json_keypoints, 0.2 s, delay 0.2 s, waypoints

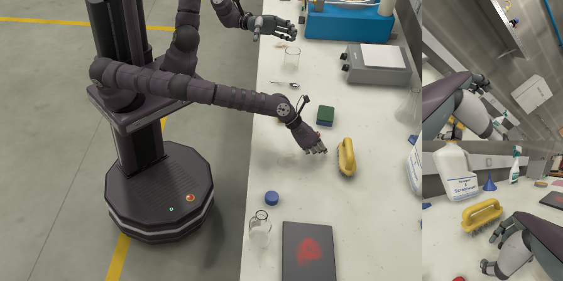R 736 334 22, 14 56 -82, 97 -24 0, 21, tips 15 16 139, 15 68 141, 7 35 80, -9 32 70, -22 32 63. L 508 259 426, 90 -44 3, -44 -89 -9, 114, tips 15 24 137, 21 -109 141, 4 -109 141, -13 -110 136, -28 -111 118. Camera 1390 -688 1209, -56 43 -71, 61 79 -1
{"right": {"points": [719.4, 267.2, 120.8, 716.4, 338.9, 22.4, 756.2, 328.9, 22.5], "thumb": [14.9, 15.5, 139.4], "index": [15.4, 67.9, 140.8], "middle": [6.6, 35.2, 79.7], "ring": [-9.0, 32.2, 69.8], "little": [-22.1, 31.7, 62.9]}, "left": {"points": [400.4, 312.2, 422.1, 478.3, 198.9, 419.7, 537.4, 318.8, 431.9], "thumb": [15.0, 24.4, 137.4], "index": [21.1, -109.3, 140.6], "middle": [4.0, -109.3, 140.5], "ring": [-12.6, -110.0, 135.9], "little": [-28.0, -111.1, 118.1]}}

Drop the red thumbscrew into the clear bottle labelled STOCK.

{"right": {"points": [687.6, 281.7, 148.7, 685.8, 354.1, 50.8, 725.6, 343.7, 51.0], "thumb": [15.0, 15.3, 139.4], "index": [15.3, 68.1, 140.8], "middle": [6.6, 35.2, 78.1], "ring": [-9.0, 32.2, 69.7], "little": [-22.1, 31.7, 63.0]}, "left": {"points": [400.3, 311.9, 422.1, 478.2, 198.6, 419.6, 537.2, 318.5, 432.1]}}
